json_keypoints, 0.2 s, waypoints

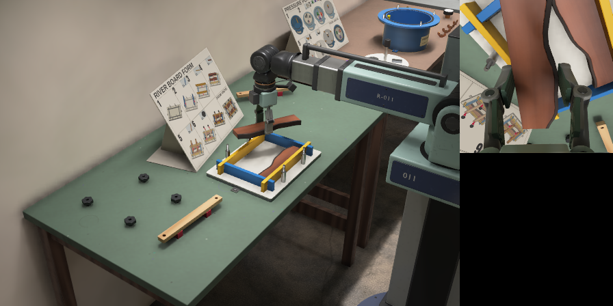R 72 -569 122, -1 0 -100, 49 87 -1, 50. Base. Camera 1364 266 994, -67 -51 -54, -59 80 -1
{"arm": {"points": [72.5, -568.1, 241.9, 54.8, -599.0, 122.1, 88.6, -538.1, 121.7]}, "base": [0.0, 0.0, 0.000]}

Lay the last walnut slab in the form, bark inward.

{"arm": {"points": [101.7, -569.1, 233.7, 92.4, -598.4, 113.9, 109.5, -540.9, 113.6]}, "base": [0.2, 0.0, 0.000]}
